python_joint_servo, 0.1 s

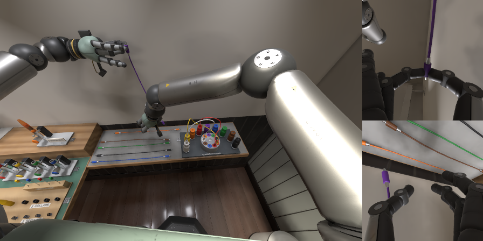R joints 108 -10 -115 84 -46 -6 57, 572 212 1012, 41 33 -85, -64 77 0, 30, tips 0 -25 145, 23 41 147, 0 23 147, -23 41 147. L joints 93 70 -80 89 -12 62 1, 604 242 1373, 17 -99 0, 99 17 0, 4, tips 0 18 130, 23 -87 141, 0 -3 133, -23 -77 145. Torso joints 784. Base. Camera 136 10 1512, 69 6 -72, 8 -100 0
right.servo_j([1.882, -0.168, -2.015, 1.467, -0.797, -0.112, 0.997])
right.gripper.move(0.030)
right.move_thumb(0.000, -0.025, 0.145)
right.move_index(0.023, 0.041, 0.147)
right.move_middle(0.000, 0.023, 0.147)
right.move_ring(-0.023, 0.041, 0.147)
left.servo_j([1.619, 1.226, -1.394, 1.551, -0.206, 1.074, 0.013])
left.gripper.move(0.004)
left.move_thumb(0.000, 0.018, 0.130)
left.move_index(0.023, -0.087, 0.141)
left.move_middle(0.000, -0.003, 0.133)
left.move_ring(-0.023, -0.077, 0.145)
torso.move(0.784)
base.move(0.000, 0.000, 0.000)

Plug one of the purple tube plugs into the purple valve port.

right.servo_j([1.883, -0.166, -2.014, 1.470, -0.798, -0.114, 0.998])
right.move_thumb(0.000, -0.024, 0.145)
left.gripper.move(0.000)
left.move_thumb(0.000, -0.002, 0.117)
left.move_index(0.023, -0.088, 0.141)
left.move_middle(0.000, 0.026, 0.105)
left.move_ring(-0.023, -0.077, 0.146)
